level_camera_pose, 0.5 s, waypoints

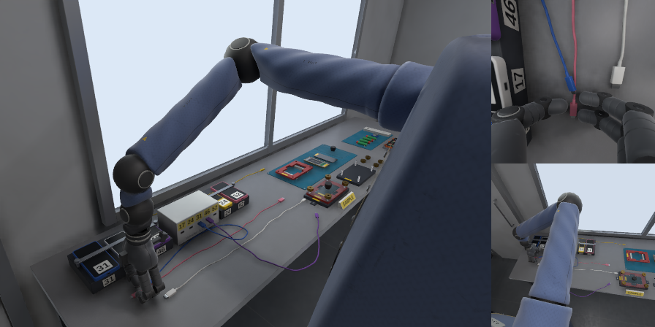R -262 698 619, -7 100 -1, 73 5 -68, 16, tips 0 -20 159, 15 19 160, -15 18 160. Base. Camera 707, 2 44 90, 100 -4 0
R435674405493600499573505432016t500500500i500500500m500500500 B500500500

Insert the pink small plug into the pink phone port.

R435676405492600499573505432015t500502500i500498500m500498500
